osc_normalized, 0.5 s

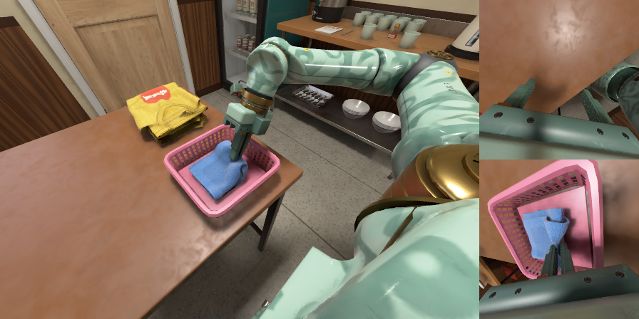R 464 -254 55, 1 44 -90, -1 -90 -44, 8. L 471 274 152, 0 -9 -100, -81 -58 5, 89. Base. Head -43 49. Camera 237 -53 380, 48 -45 -75, -68 -73 0

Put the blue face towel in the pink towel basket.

[-0.003, -0.034, -0.082, 0.007, -0.008, 0.000, 0.91, 0.000, 0.000, 0.000, 0.000, 0.000, 0.000, -0.61, 0.000, 0.000, 0.000, 0.000, 0.000]
